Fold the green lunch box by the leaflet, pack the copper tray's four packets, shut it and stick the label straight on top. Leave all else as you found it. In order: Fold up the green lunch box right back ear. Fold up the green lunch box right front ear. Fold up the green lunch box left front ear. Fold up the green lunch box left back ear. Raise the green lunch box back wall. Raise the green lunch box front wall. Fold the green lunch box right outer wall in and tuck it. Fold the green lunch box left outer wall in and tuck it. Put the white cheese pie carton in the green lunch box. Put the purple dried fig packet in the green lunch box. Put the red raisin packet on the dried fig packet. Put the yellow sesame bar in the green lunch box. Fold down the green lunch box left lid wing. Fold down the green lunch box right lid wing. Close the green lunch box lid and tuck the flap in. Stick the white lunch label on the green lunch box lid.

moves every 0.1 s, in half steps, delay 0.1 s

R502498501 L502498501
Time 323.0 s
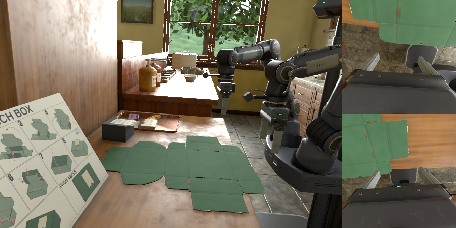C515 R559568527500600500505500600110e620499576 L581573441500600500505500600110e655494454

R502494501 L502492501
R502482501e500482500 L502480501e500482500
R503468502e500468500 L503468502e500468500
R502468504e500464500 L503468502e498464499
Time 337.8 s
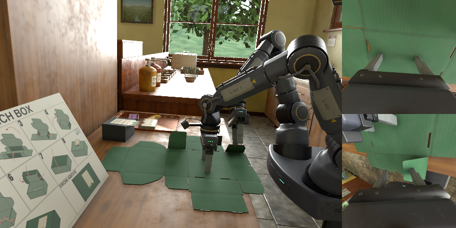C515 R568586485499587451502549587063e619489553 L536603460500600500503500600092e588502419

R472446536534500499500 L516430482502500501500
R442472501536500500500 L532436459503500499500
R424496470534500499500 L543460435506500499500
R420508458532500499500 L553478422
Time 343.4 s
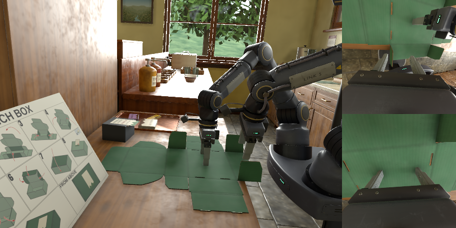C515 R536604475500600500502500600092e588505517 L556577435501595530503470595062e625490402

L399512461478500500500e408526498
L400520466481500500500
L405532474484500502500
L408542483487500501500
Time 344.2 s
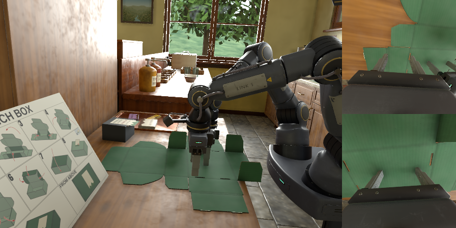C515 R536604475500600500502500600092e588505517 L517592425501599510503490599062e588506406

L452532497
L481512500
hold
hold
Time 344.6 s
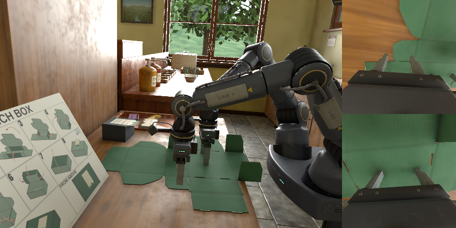C515 R536604475500600500502500600092e588505517 L510596425500600508503492600062e582511407

hold
hold
L502498501
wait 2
L502518508
L501536513
L501540510
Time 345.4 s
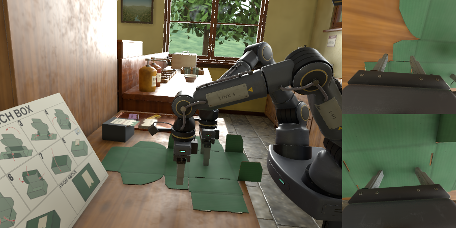C515 R536604475500600500502500600092e588505517 L510599426500600508503492600062e581512408

L501528506
L501514506
L501504510
L501500513
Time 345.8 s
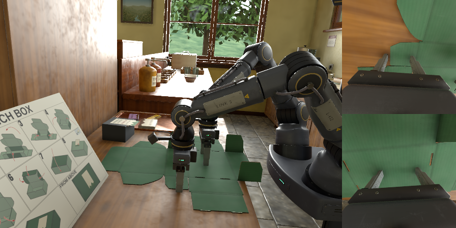C515 R536604475500600500502500600092e588505517 L510604427500600508503492600062e580513408

L501500517500500500500
hold
L503498507
L502488508
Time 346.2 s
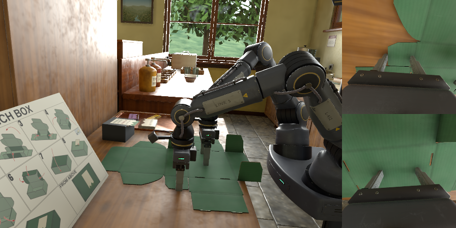C515 R536604475500600500502500600092e588505517 L510604428500600507503493600062e580513409

L502474508
L502466511
L502462516503500499500
L503460521507500500500
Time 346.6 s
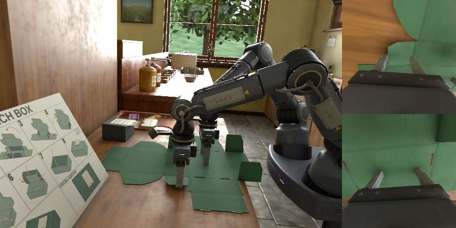C515 R536604475500600500502500600092e588505517 L510599429500600507503493600063e581511410

L502458525510500499500
L503458533514500500500
L503458540519500500500
L503460550524502499500
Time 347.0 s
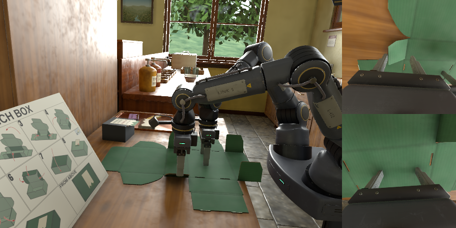C515 R536604475500600500502500600092e588505517 L510590433500599514502486599063e584509409

L503466554527502499500
L503478562532500499500
L504486567536500500500
L503500569537500498500
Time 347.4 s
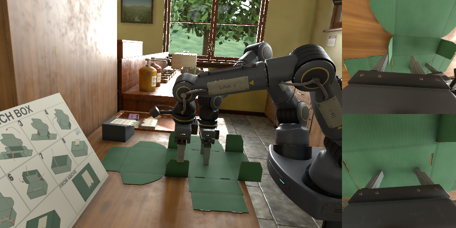C515 R536604475500600500502500600092e588505517 L511583444500594533503467594062e584509407

L503514564537500498500
L503528557534500499500
L503536547529500500500
L502536537519500500500
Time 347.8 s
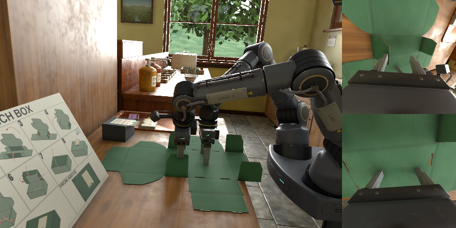C515 R536604475500600500502500600092e588505517 L511588458501583556502444583062e581514403

L501534527510500499500
L501532517503500499500
L501522506497500501500
L500488474487500501500
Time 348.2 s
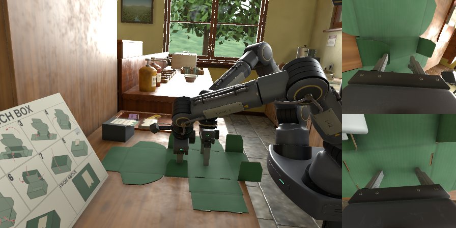C515 R536604475500600500502500600092e588505517 L511594461502581559502441581062e579517403

L496450445483500501500
L485428438487500501500
L471426450496500499532
L450438470502498504500
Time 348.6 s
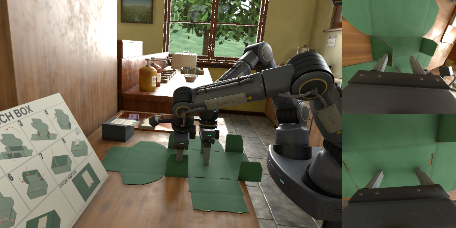C515 R536604475500600500502500600092e588505517 L509584451501585552503448585062e582513403

L434456491507496507500
L423484516510492511500
L423504531508492513500
L453510524505494508500
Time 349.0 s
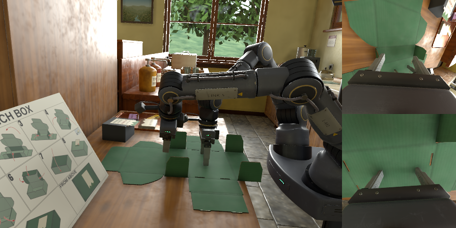C515 R536604475500600500502500600092e588505517 L495577451494582556502444583093e574521407

L483504511
hold
hold
R501526503 L509518501
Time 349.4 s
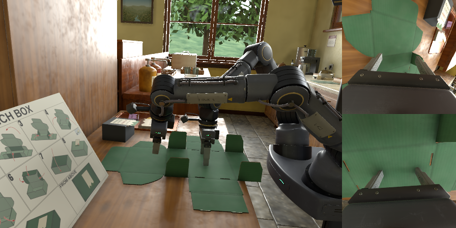C515 R536604475500600500502500600092e588505517 L491578453491582557502443582094e573522408

R501530503500502500500 L514536500
R501532503 L517546499
L518546502
L521534501
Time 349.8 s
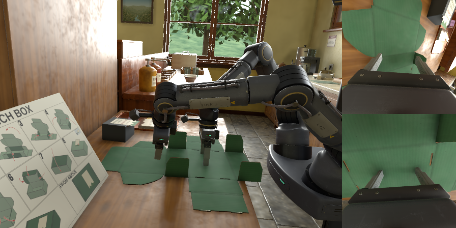C515 R536604475500600500502500600092e588505517 L493585453491582557502443582094e574522405

L524518499502502504500
L531492496512504515500
L537472495521508526500
L542462494525512531500e560480429
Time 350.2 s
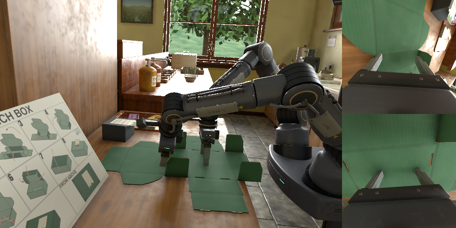C515 R536604475500600500502500600092e588505517 L499587452486577562508439578094e581518397

L548464496525514531500e559492428
L554468494527518532500e556502429
L557472494529520533500
L558480492527524532500
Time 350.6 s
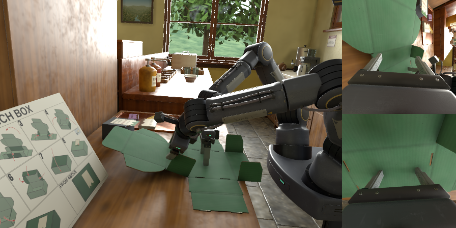C515 R536604475500600500502500600092e588505517 L507579451476560577535431564094e593517383

L558488492525526531500
L558494492524528530500
L559498491522528529500
L559504491519530529500
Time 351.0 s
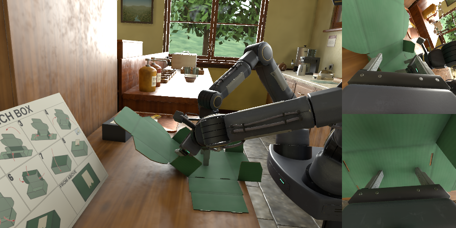C515 R536604475500600500502500600092e588505517 L520575448480538590566437541094e600524371

L556512491515532529500
L555518493511536524500
L555520493509538515500
L544520498505528503500
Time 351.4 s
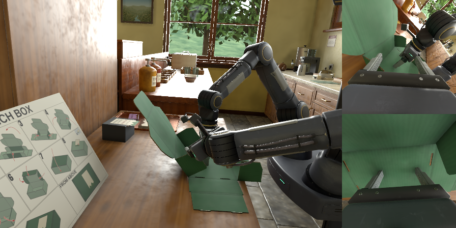C515 R536604475499600500502500600092e588505517 L529575446492528596584451521093e602532365

L534520503501518496500
L520518506
hold
hold
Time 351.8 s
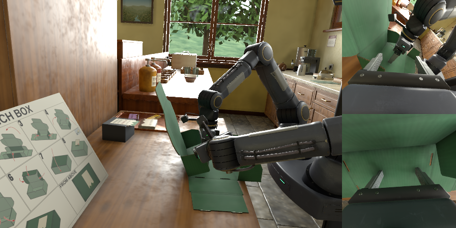C515 R536604475499600500502500600092e588505517 L535576446502528596588453512093e602533365

hold
R502490501 L499514502
R502448501500502500466
R505408503499500504500
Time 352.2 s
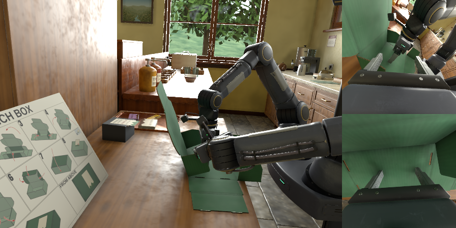C515 R536600475500600500503500600092e590504518 L535576446502527596588453511092e602533365

R516398513498500511500
R534412532500500526500
R555428550502500542500
R568442556503500547500
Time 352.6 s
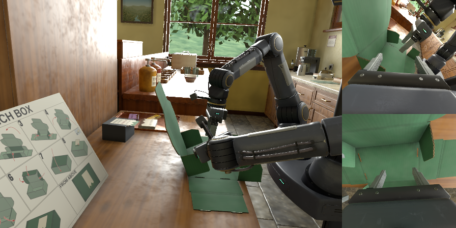C515 R542581480482598500503500600060e607491527 L535576446502527596588453511092e602533365

R574452558502500549500
R582484551503502547500
R589514539502500544500
R592532531502500542500
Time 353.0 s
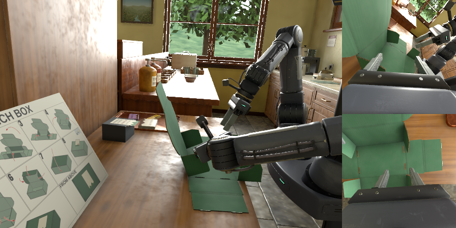C515 R559577491449586501503500600058e631485541 L535576446502528596588453511093e602533365

R586536530502500537500
R560542525501500532500
R524548518499502523500
R490552512500502514500
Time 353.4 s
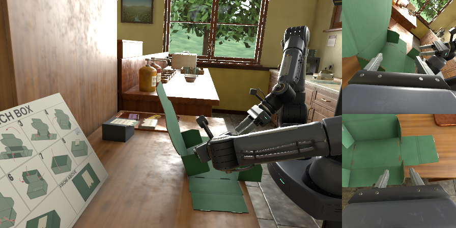C515 R572586496430572501502500600058e636484540 L535576446502528596588453511093e602533365

R468548505
R472532503
hold
hold
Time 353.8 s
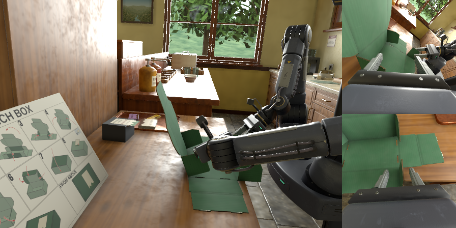C515 R567592496429570502503500600058e631484529 L535576446502527596588453511092e602533365

hold
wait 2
R501500503499500497473
R499500504499500497460
R499500504500500500460
